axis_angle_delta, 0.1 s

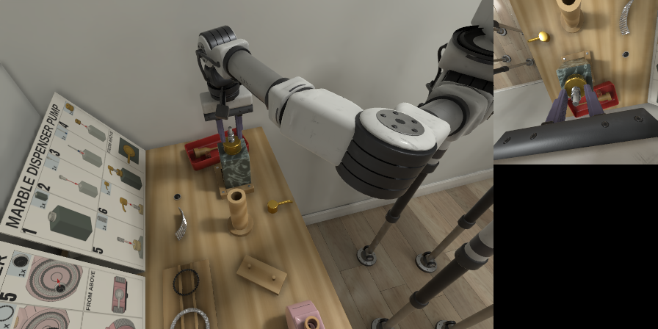R 721 -7 181, -1 0 -100, 94 33 -1, 32. Base. Camera 604 512 644, 11 -67 -74, -99 -10 -6

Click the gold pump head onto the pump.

position: -0.1 0.1 4.2; rotation: 0.00 -0.01 -1.00 4.5
base: 0.0 0.0 0.0
